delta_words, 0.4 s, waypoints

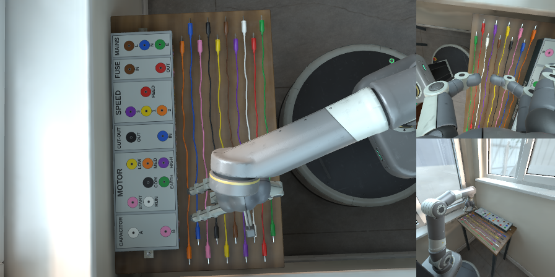R 72 1200 6, 13 98 -16, -98 11 -13, 16, tips 0 -21 158, 30 122 160, 0 19 160, -30 122 160. Base. Camera 1373, -1 99 12, 100 1 0

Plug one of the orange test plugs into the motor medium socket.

R left 24 down 7 near 22 tipaway 1 cw 28 tipright 7t500500500i500504496m500500500r500504496 B500500500
